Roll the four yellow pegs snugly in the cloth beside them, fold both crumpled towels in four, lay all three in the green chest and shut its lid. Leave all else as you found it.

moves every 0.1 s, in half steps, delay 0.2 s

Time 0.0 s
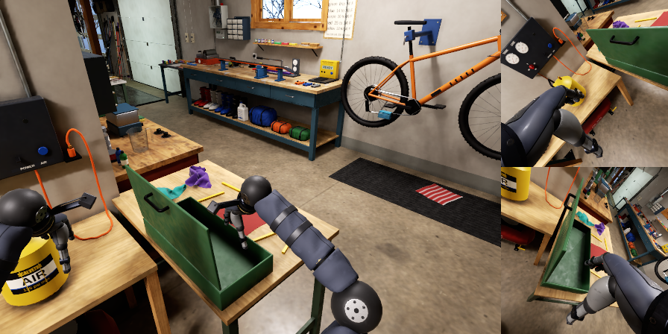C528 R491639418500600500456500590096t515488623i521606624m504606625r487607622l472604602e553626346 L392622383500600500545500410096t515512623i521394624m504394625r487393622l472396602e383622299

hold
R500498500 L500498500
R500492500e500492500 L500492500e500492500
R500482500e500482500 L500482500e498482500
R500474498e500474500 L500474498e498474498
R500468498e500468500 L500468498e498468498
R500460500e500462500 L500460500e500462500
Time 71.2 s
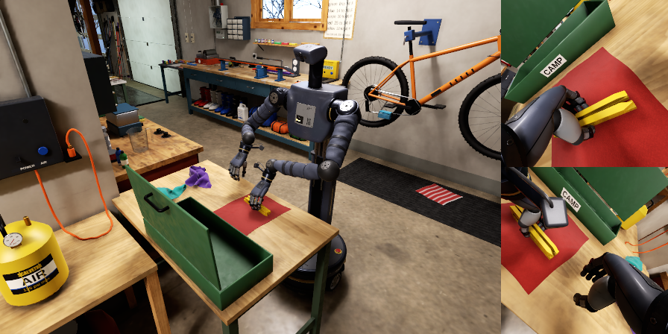C528 R485706618499600500443499418036t515521625i521573625m504572626r488573622l472575609e496670718 L507723573500600499570500571035t515477624i521428625m504426625r488428622l472426609e587658542

L500500502500496500500t500494499i500504500m500503500l500502500
L500500500500496500500t500495499i500503499m500503500
Li500503499r500506500l500505500e496496498
L500500500500498500500t500505501i500499500r500501499l500501500
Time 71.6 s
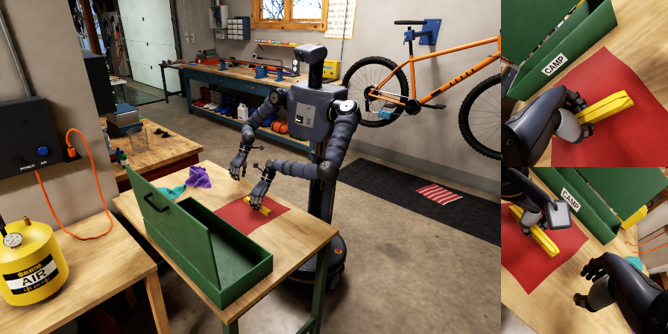C528 R485706618499600500443499418036t515521625i521573625m504572626r488573622l472575609e496670718 L507723573500600499568500573026t515472623i521431625m504429625r488429622l472428609e586658542

Ll500499500
Lt499505501
Lt500502500
Lt500505500i500495500m500496500r500495500l500495500
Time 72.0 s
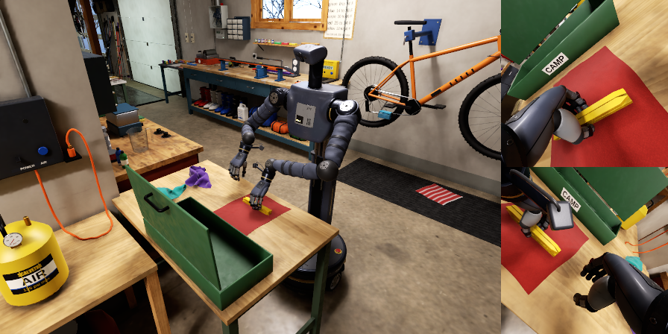C528 R484706618499600500443499418036t515521625i521573625m504572626r488573622l472575609e496670718 L507723573500600499567500574031t515476624i521431625m504430625r488430621l472428609e586658542

Lt500504500
hold
hold
hold
hold
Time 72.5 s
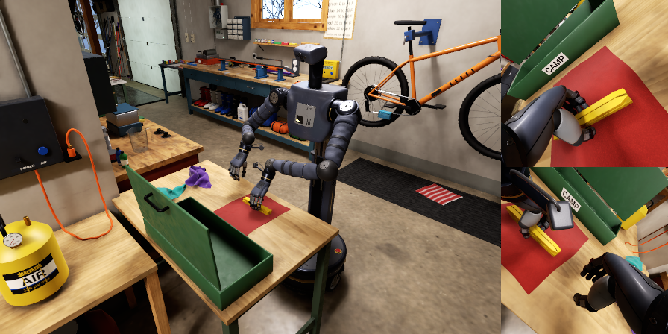C528 R484706618499600500443499418036t515521625i521573625m504572626r488573622l472575609e496670718 L507723573500600499567500574039t515480624i521426625m504426625r488425621l472424609e586658542

R504500498500500498500 L502490500
R510502495 L502480500
R519504490500502498500 L500466500502502502500
R527508485500504496500t500501500i500499500m500499500r500499500l500499500 L500458500502504502500t500499500i500501500m500501500r500501500l500501500
R534510482497506494500 L512466499502506502500
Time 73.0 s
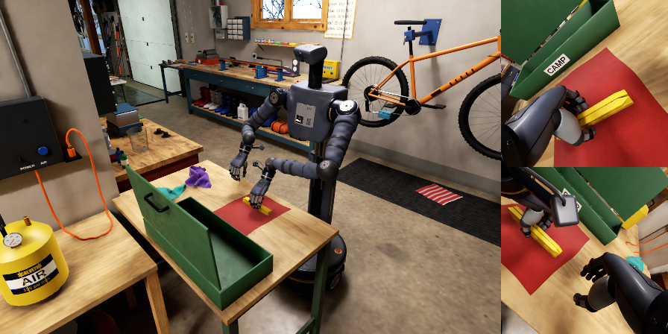C528 R486707617500600499442500419037t515521625i521573625m504572626r488573622l472575609e497672717 L507719573500600500568500574040t515480624i521426625m504426625r488425621l472424609e586657541

R536512482495506494500t500502500i501500500 L526480499504506504500i500499500m500499500r500502500l500502500
R536512484495504494500t500501500i500499500r500499500e517518488 L546488499505508506500t500494499i500501500m500501500e545488471
R536514482495504494500t500502500i500500501m500499500l500499500 L564492497505508506500t500498500i500502500m500502500r500502500l500502500
R534516482495504494500t500500499i500499500 L572494496507508505500t500497500i500502500m500501500
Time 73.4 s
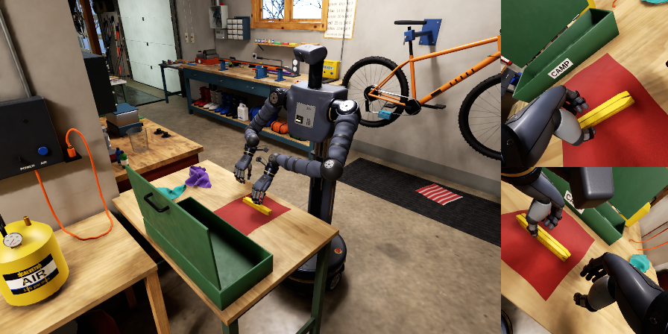C528 R495710613505600496439500421034t515523625i521572625m504572626r488572621l472574609e501676714 L514714573497600503572500570035t515477624i521426625m504427625r488427621l472425609e592654536

R534518482497504494500i500499500r500499500 L574498494506510503500t500501500i500502500m500502500r500502500
R532518480498504496500 L570504492504510504500t500498500i500501500m500501500
R530520481498504498500i500499500l500499500 L561508491504510504500t500494499i500503500m500502500l500501500
R528520481498504498500t500504500i500497500m500498500 L553514490504508504500t500499500i500501500m500499500e561484485
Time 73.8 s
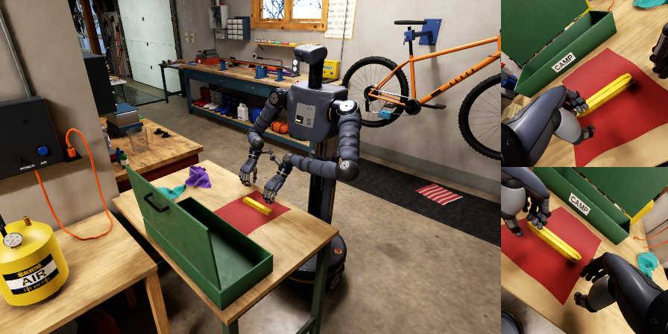C528 R501713609508599494436501423033t515523624i521571626m504571625r488571621l472573609e507681710 L528713572494600507576500565033t515476624i521429625m504429625r488429621l472426609e608652530

R524518483498502498500t500501501i500499500m500499500 L545520489504508502500t500496499i500503500m500501500
R517514488498502498500t500503500i500498499m500499499 L531518493502506502500t500503500i500500501
R509510493t500499501i500501500m500501500 L520512496502504500500
Rt500499500 L508506497t500504501i500499500
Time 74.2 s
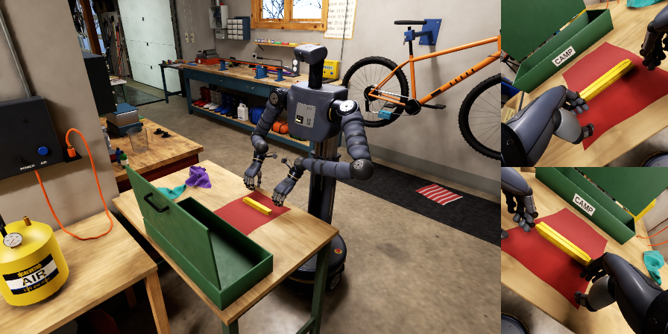C528 R507717605509599492435500424029t515525624i521569625m504569625r488571621l472573609e511684707 L537717570492599509580500561028t515473623i521431625m504430625r488429621l472427609e620650528

R502502498 L502502498
R500500500
hold
hold
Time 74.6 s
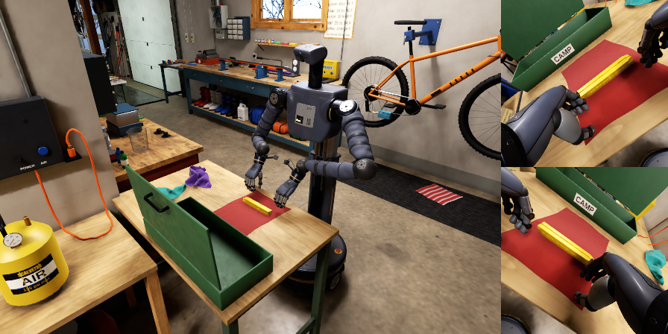C528 R507717605509599492435500424031t515524624i521570625m504570625r488571621l472573609e512685707 L539718570493599510580500560032t515477624i521430625m504430625r488429621l472427609e621650528

hold
R500502500 L500502500
R500508500 L500506500
R500514500 L498514500
R500518500 L498518502
R502520500 L500520502
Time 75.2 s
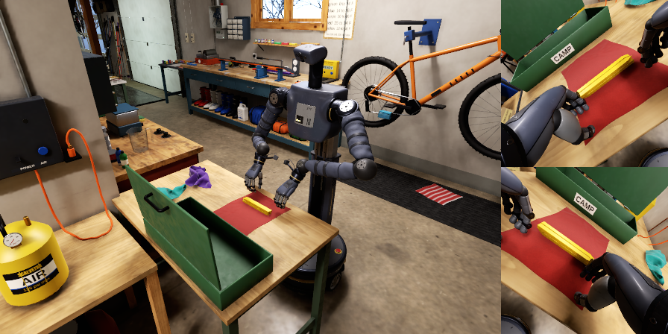C528 R507719605509599492435500424031t515524624i521570625m504570625r488571621l472573609e512685707 L539719570493599510580500560032t515477624i521430625m504430625r488429621l472427609e621650528

R502520500 L500520500
R500516500 L500514500
R500510500 L500508500
L500504500
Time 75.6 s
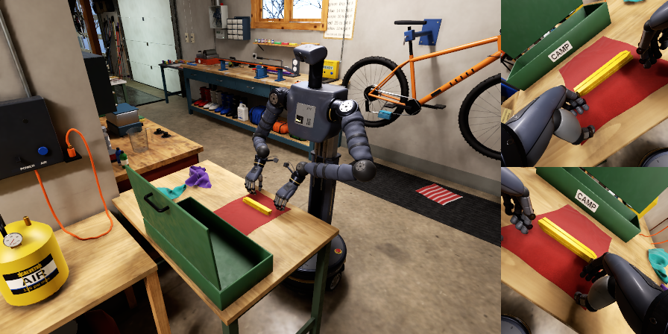C528 R507723605509599492435500424031t515524624i521570625m504570625r488571621l472573609e513685708 L538723570493599510580500560032t515477624i521430625m504430625r488429621l472427609e621652529

hold
hold
L500500500
R500502500 L500504500
R500506500 L500508502
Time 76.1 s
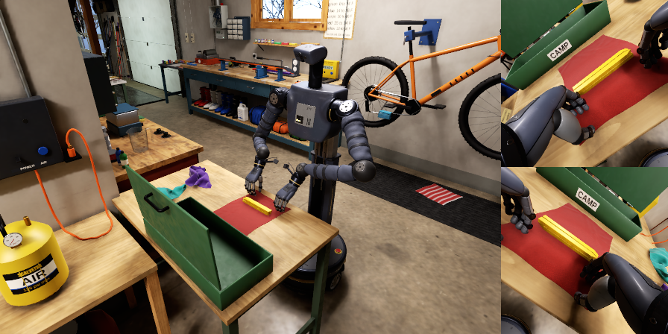C528 R507724605509599492435500424031t515524624i521570625m504570625r488571621l472573609e514685708 L538724570493599510580500560032t515477624i521430625m504430625r488429621l472427609e621652530

R500508500 L498508502
R502506500 L500508502
R502506500 L500510502500500500500m500499501
L500510500
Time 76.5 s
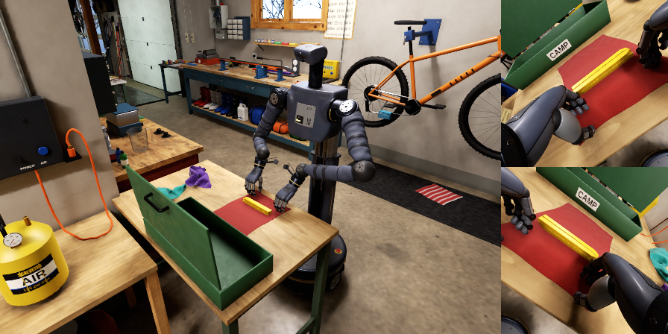C528 R507724604509599492435500424031t515524624i521570625m504570625r488571621l472573609e514685708 L538724570492599510580500560031t515477624i521430625m504431624r488429621l472427609e621653530

R500508500
Ri500499500r500497500l500497500 L500508500t501497500i500502500m500501501r500502500l501502500
Rt500507499i500496499m500499500r500494500l500494500 L500508498t501492498i500504499r500506500l501506500
R500506500t501515497i500492498m500497500 L498508498t502484496i500508498m500503500
R498506498t502524493i499488497m500495499r500496500 L498508498t502476493i499512497m500505499r500504500l500505500
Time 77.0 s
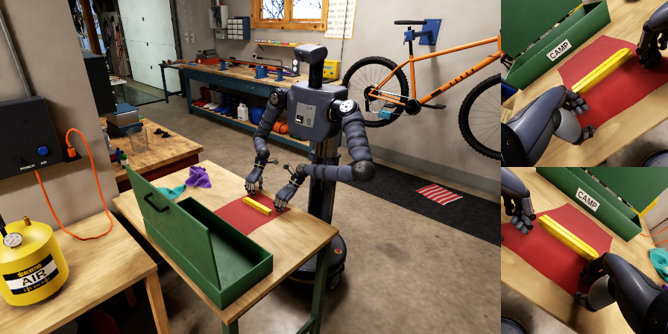C528 R507724604509599492435499424026t515527624i521567625m504569624r488567621l472568609e514685708 L538724570492599510580501560025t515472623i521433625m504432624r488433621l473431609e621653530

R498506498t502523492i499488497m500493499r500497500l500498500 L498506498t502478493i499512497m500505499r500502500
R498506498t502516494i500490498m500493499r500497500l500497500 Lt501485494i500509497m500505499r500503501l500503500
R500506498t500506499i500495499r500497500l500496500 L500506498t500495499i500505499m500504500r500504501l500504500
R500506498t498483506i501507502m500502502r500499500l501498500 L498506498t498516507i501495503m500499503r500501501l500501500
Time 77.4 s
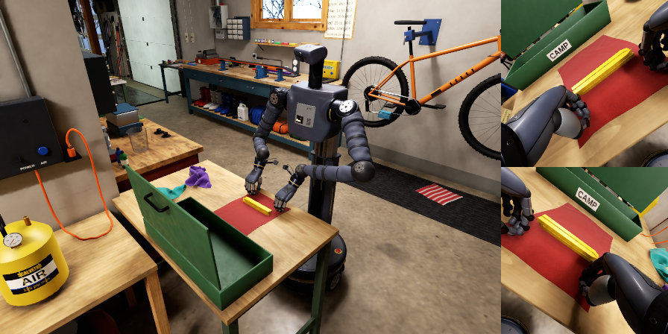C528 R507725604509599492435500424000t517548618i520557623m504563623r488563621l472566609e514685707 L537725570492599509580501560000t517452618i520443623m504437623r488437621l473435609e621653530

R498506498t499491504i500502501m500502502r500497501l501497500 Lt499512505i500495502m500497502r500502500l500502500
R498506498t499488505i500502502m500501503r500500501l500499500 L500506498t500500501i500502500m500500501r500503500l500503500
R498506496t500499501i500501501m500503502r500499501l500498500 L498508498t501488496i500507498m500502500r500504500l500504500
R498508496t501510497i500496499m500500501r500498500l500498500 Lt502480492i499512496m500504499
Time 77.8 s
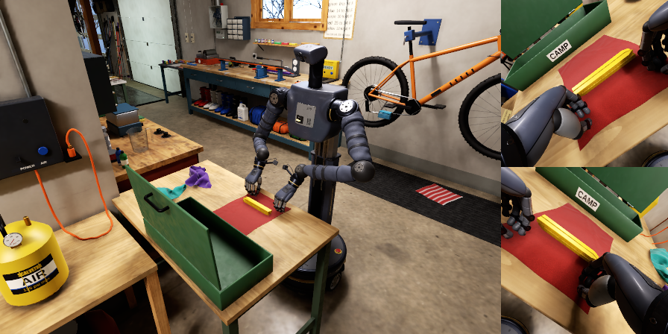C528 R506725603509599492435499424008t515537623i521560625m504560623r488560621l473562609e514685707 L537725569492599509580501560007t515462623i521439625m504440623r488440621l472438609e620653530

R498508496t502522491i500489496m500497499r500497500l500497500 L498506498l500502500
Rt503524489i499487495m500496499 L498506496t499509505i500498502m500499503
R498506498t502516492i499491496 L498506496t500509505i501500502m500500503r500503501l500505500
R498504498t502513494 Lt500506504i501501501m500500503
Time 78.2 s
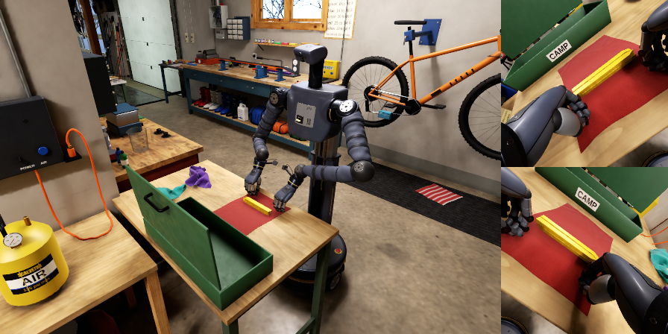C528 R506725603509599492435500424000t515549619i521557624m504556623r488556621l472559609e513685706 L536725569492599509580500560000t515456622i520443625m504445623r488445620l472441609e620653530

R500500500500500500500i500490496l500499500 L500502500500500500500t500499501i500504500m500501502r500503501l500505500
Ri500489496m500498499r499500501 Lt500498501i500505500m500502502r500504500l500505500
Rt503512494m500498499l500499500 Lt500496500m500503501r500505500l500505500
Ri499488496l500499500 Lt500496500i500506500m500503501r500505500
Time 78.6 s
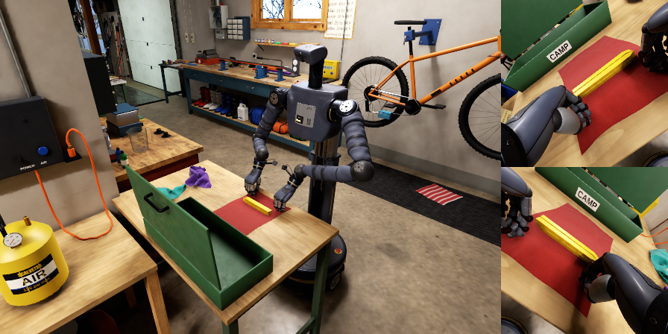C528 R506725603508599492435500424000t515551619i521557624m504556623r488556621l472558609e513685706 L535724568492599509580501560000t515458624i521446626m504447624r488448622l472447609e620653530

Rm500497500 Lt500495500i500506499m500504501
Rr500499500 Li500507498m500504500
Rt500487506i499502501m500504503l500498500 Lt501489496i499508497m500503499
Rt500492505i499498501m500499502r500496500l500494500 Lt502477491i498513495m500505497
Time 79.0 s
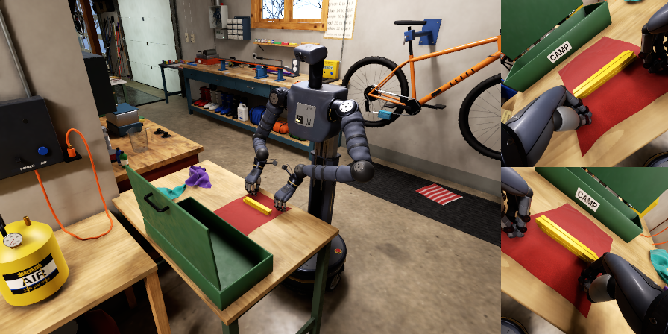C528 R506725603509599492435500424000t515550619i522557624m504555623r487555621l472557609e513685706 L535724568492599509580501560000t515458626i522449626m504451625r488453622l472451609e620653530

Rt500494504r500496500 Lt504468485i497518492m501507496
Rt500501501i500496500m500498501r500495500l501494500 L502504500t504469485
Rt500503501i500495500m500497501r500495500
Rt500504500i500494500m500497501 Lm500507497
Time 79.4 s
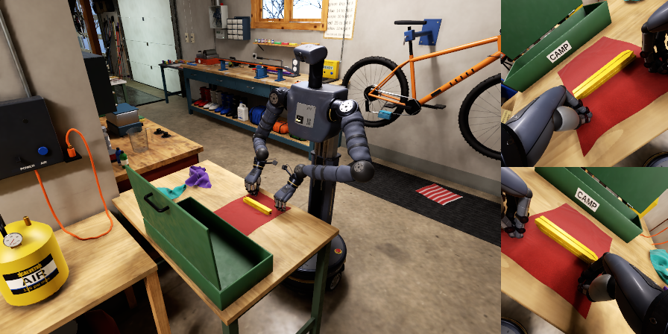C528 R506724603508599492435499424000t515542624i521555626m504553624r487551621l472551610e513685706 L536724569492599509580501560000t515453624i523449626m505452624r488453622l472451609e620653530

Rt500505500i500494499m500497501
Ri500493498m500496500
Rt500507498i500495498m500499500
Rt502518494i499490496m500498499
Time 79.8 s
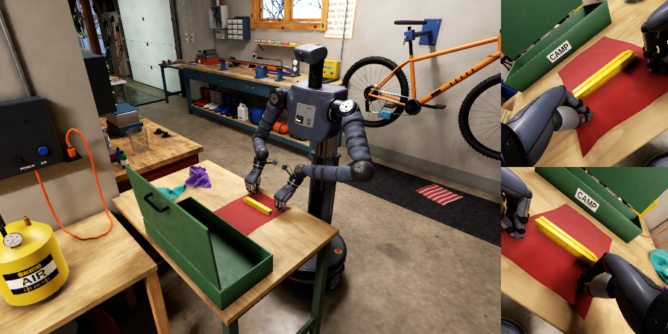C528 R506724602508599492435499424000t515543626i521553626m504550625r487547621l473549610e513685706 L536724569492599509580501560000t515452624i523449626m505452625r488453622l472451609e620653530

Rt503528488i498485493m500496497 Lt504471486
Rt504532485i498481492m501494497
hold
Lm500507496
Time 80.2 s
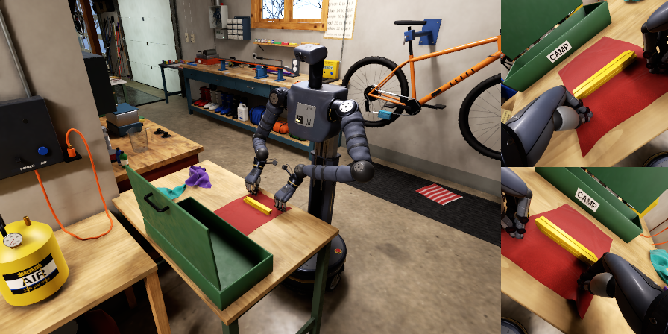C528 R506724602509599492435499424000t514548624i520554626m504549624r487547621l473549610e513685706 L536724569492599509580501560000t515452624i523449626m505452625r488453622l472451609e620653530

hold
hold
hold
hold
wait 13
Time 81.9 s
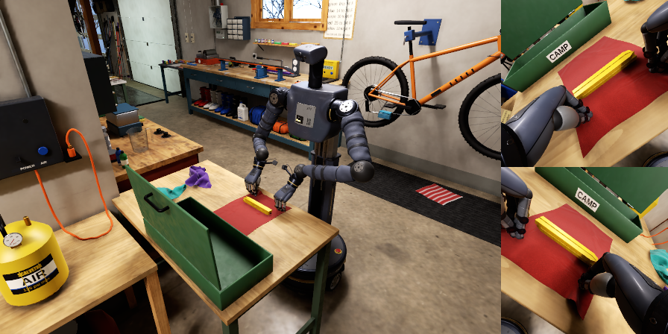C528 R506724602509599492435499424000t514548624i519554627m505549624r487547621l473549610e513685706 L536724569492599509580501560000t514452624i523449626m504453624r488453622l472451609e620653530

hold
hold
hold
hold
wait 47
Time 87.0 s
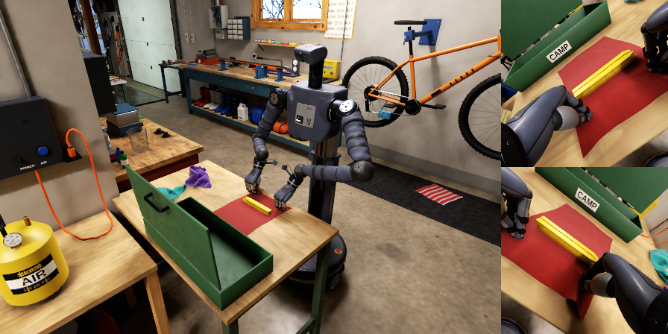C528 R506724603509599492435499424000t514548624i519554627m505549624r487547621l473549610e513685706 L536724569492599509580501560000t514452624i523449626m504453624r488453622l472451609e620653530

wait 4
R500502500 L502502498
R500498500 L502498498
R500494500 L502496498
R500492500 L500494500
R500492500500498502500t504528486 L500492502t504473487m501507497
R502492502501496506500t503519491i501485494m500498498r500503501l499503500 L500492502496504498500t503482492i497513495m500503498r499497500l500498500
R504490504501492510500t502505497i501491496m500500499r500504500l499504500 L500494502492506499500t501494497i497507497m500500499l500497500
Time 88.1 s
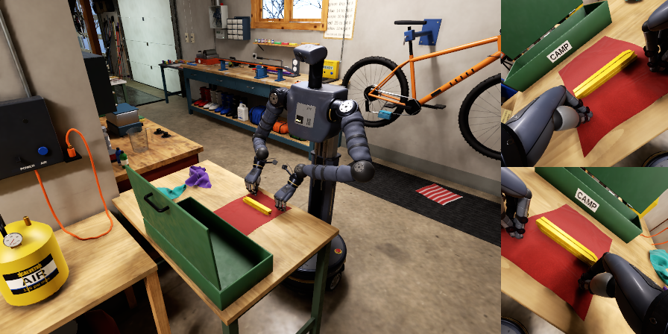C528 R506723603509599492435500424000t514548624i519554627m505549625r487547621l473549610e513685706 L536724569492599509580501560000t514452624i523449626m504452624r488453622l472451609e620653530

R507492505501490512500t501491500i501506500m499510501r500509500l499512500 L502494504490510499500t500513500i498494499m500494499r500488500l500491500
R507492505501490512500t500493500i499501499m499503501r500504500l500506500 L506494503488512499500t500505500i499496500m500496501r500498500l500495500
R509494505501490510500t500487501i500507500m500508501r500508500l500507500 L506496503486510498500t500511500i501492501m499489502r500492500l500492500
R509498505503492510500t500494500i500501499m500502500r500504500l501502500 L505498506488510497500t500505500i500497500m499494501r500498500l500497500
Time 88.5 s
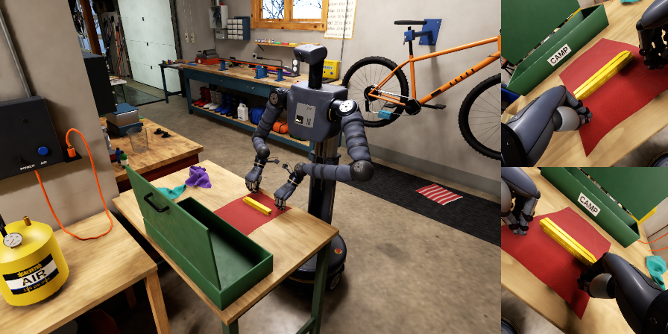C528 R507721604501600493440495420000t515542624i521557626m504555625r487554622l472558610e512685707 L536722569494600503584504554000t515459624i521446626m504448624r487445622l472444609e619652529

Rt500488500i500509500m500511500r500511500l500507500 L505500506t500512500i500490500m500488501r501492499l499490500
R504504502500498502500t500497500i500502500m500503500r500504500l500503500 L502502504498502500500t501503500i499499499m501498500r500497500l500497500
R504508502t500490500i500509500m500510500r500509500l500510500 L504506504t501509500i499491499m501491500r500491500l500491500
R502508504t500497500i500503500m500503500r500503500l501504500 L502506504t500502500i499498499m500498499r500496500l501497500
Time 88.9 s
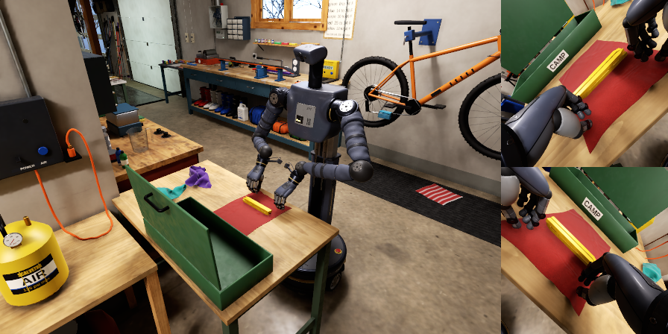C528 R507721604496600495444493418014t515532624i521562626m504562625r487562622l472563610e512685707 L537722570495600497586506550014t514468624i522439626m504438626r488440621l471437609e619653530

R500506502t500489500i500511500m500511500r500510500l501510500 L502506502t500510500i500489500m500489500r500490500l500489500
R500506502r500508500l500508499 Lt500509500i500491500m500491500r500490500l501491500
hold
Lr500496500
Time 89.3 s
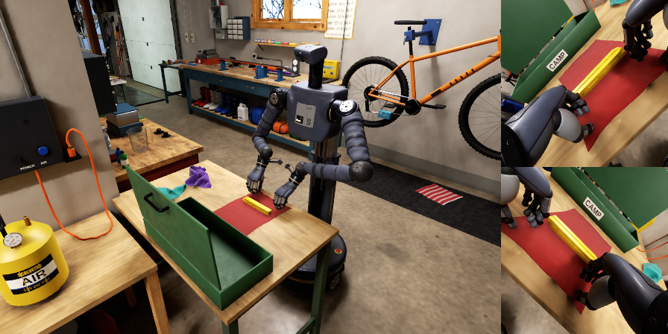C528 R508723605496600494444493417035t515522624i521572626m504572625r487572622l473574610e513685708 L538723570495600497586506550033t515477624i521429625m504429625r487429621l472426609e619653530

Rl500501500 Ll500499500
hold
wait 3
L500504500
R500504500 L500508500
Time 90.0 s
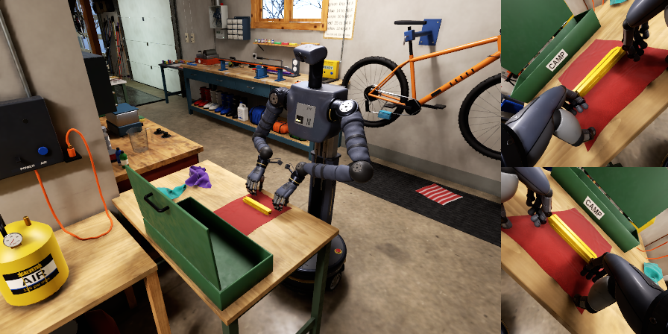C528 R508723605496600494444493417040t515520624i521574626m504574625r487574622l472577609e513685708 L538723570495600497586506550040t515480624i521426625m504426625r487425621l473423609e619653530

R500506500 L500510500
L500510500
R500504498 L500514500
R500504498
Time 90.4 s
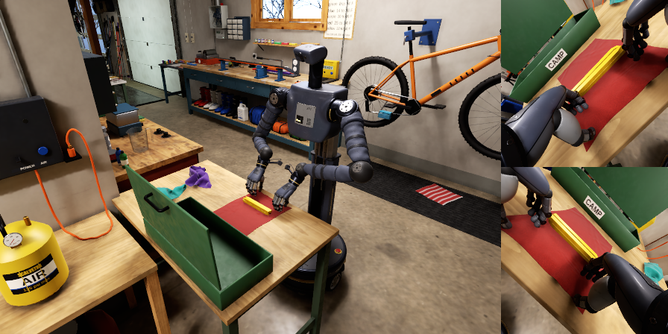C528 R508724605496600494444493417040t515520624i521574626m504574625r487574622l472577609e513685708 L538724570494600497586506550040t514481624i521426625m504426625r487425621l473423609e619654530

R500504498
R498504498 Lt502500501
R498506498 Lt503500501
Rt501500500
L500510498
Lt504501501
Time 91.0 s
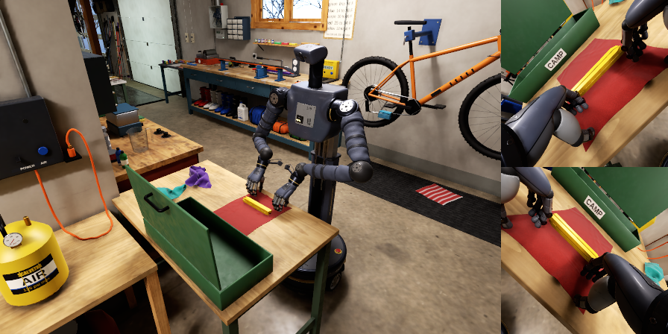C528 R508724605496600495444493417040t514519624i521574626m504574625r487574622l472577609e513685708 L538724570495600497586506550040t514480624i521426625m504426625r487425621l473423609e618654530

Rt501503500i500498500m500499500r500494500l500494500 Lt502498500i500501500m500501500r500506500l500506500
R498508498t501508499i500495499m500498499 Lt502492499i500503500m500502500
R498506498t502515497i500492498m500496499 L500510496t502485497i500507499m500504499
Rt502523494i499488497m500494498r500498500l500498500 Lt503476494i500511498m500506498r500502500l500502500
Rt502520495i499490498m500494499r500498500l500498500 Lt503479494i500511497m500507498r500502500l500502500
R498502498t499489503i500505502m500501501r500503500l500503500 L498506498t500511503i500496501m500499501r500497500l500497500
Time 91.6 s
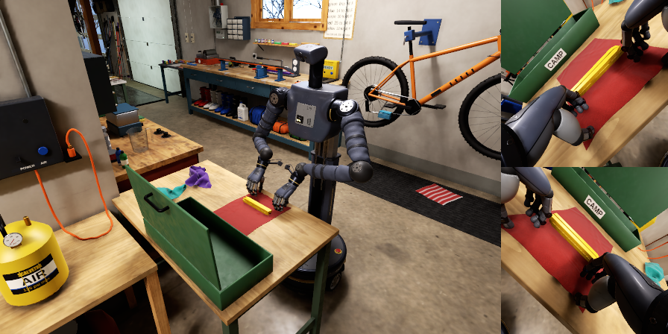C528 R508725605496600495444494417020t516533621i521566624m504570624r487568622l472571609e513685708 L538725570495600497586506550020t515467622i521433624m504430624r487431621l473429609e619654531

R500502500t499484505i501507503m500501502r500502500l500502500 L500504500t499513505i500495502r500503500l500503500
R500504500i501507502 L500506500t499508504i500497502m500498502r500504500l500504500
R500508500t499490502 Lt500504501i500501500
Rt499490502 Lt500504502r500503500l500503500
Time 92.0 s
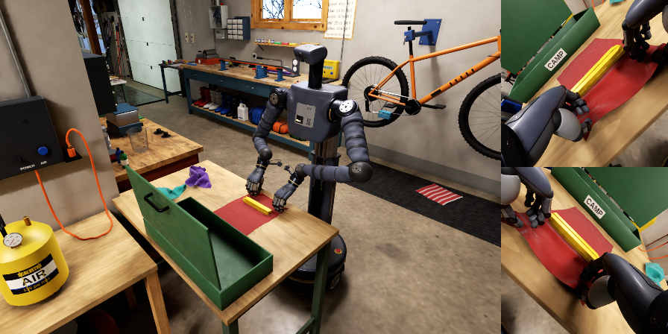C528 R508724604496600494444493417023t515531623i521568626m504570625r487570622l472572609e513685708 L537725570494600497586507550019t516465622i521432625m504430625r487432621l472430609e618654531

Rt500493502i500498500m500498500r500498500l500498500 Lt500505502r500501500l500501500
Rt500493502 Lt500507502m500501500r500499500l500499500
R498510500t500497501r500493500l500493500 L500512498t500505502r500501500l500501500
Rt501504499i500495498m500498499 Lt501500500i500502500m500502499
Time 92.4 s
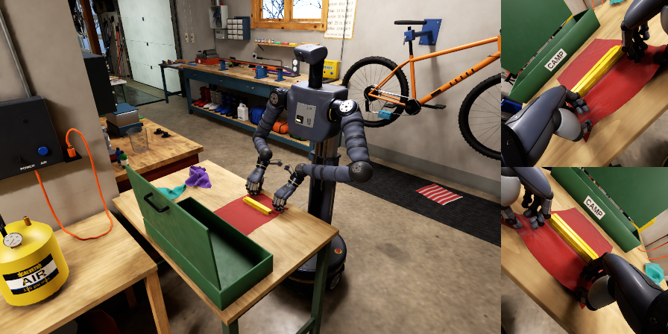C528 R508724604496600494444493417023t515530623i521568626m504568625r487568622l472571609e513685707 L537725570494600497586506550017t515465622i521434625m504431625r487436621l472434609e618654531

Rt501511498i499492498m500496499r500495500l501495500 L500510498t501495499i500505499m500503499
R498508500t501512497i499493498m500496499 L500510496
Rt501513496i500493498m500496498l500498500 Lt502490497i500506498m500504499r500501500l500501500
R498506498i500495499m500496499r500498500l500497500 Lt501491497i500505499
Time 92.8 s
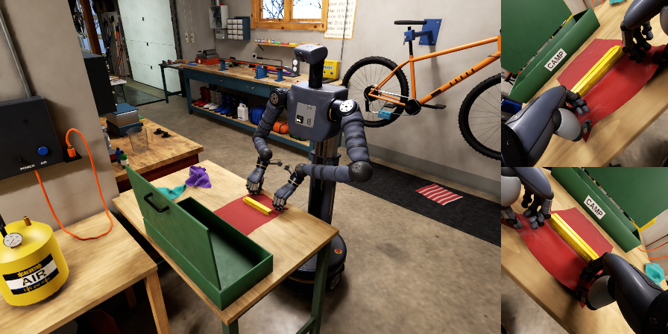C528 R508725604496600494444493417009t516539621i521560624m504564624r487562622l473564609e513685707 L537725570495600497586506550010t515461621i521438624m504434624r487437621l472435609e618654531

Rt500499501i500499501m500499501 Lt501494499r500501500l500501500
R500506500t500496502i500501501m500500501r500498500 L502508500t500499500i500501500r500502500l500502500
R500508500t500496502r500497500l500498500 Lt500503502i500500501m500500501
Rt500496502i500502501m500500501l500498500 L502510500t499505502i500499501r500502500l500502500
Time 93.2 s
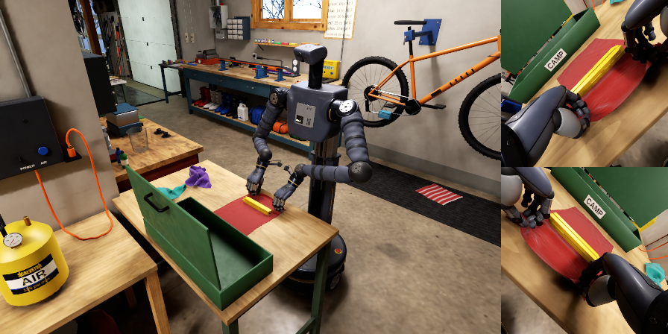C528 R507725604496600494444493417002t516542620i521557624m504561624r487560622l472562609e513685707 L537725570494600497586507550001t516455620i521441623m504437623r487438621l472436609e618655531

Rt499494502i500503501 Lt499507502i500498501
R500510500t499493502m500501501 L502512500t499506502r500502500l500502500
Rt499493502i500503501 Lt499506502i500497501r500501500l500501500
Rt500492503i500503501r500502500l500502500 Lt499508503i500497502r500499500l500499500
R498510500t500494502r501500500l500500501 L502512498t499507503i500496502m500498502r500499500l500499500
Rt500500501i500500501m500500501r500499500 Lt500499500i500499500m500500501
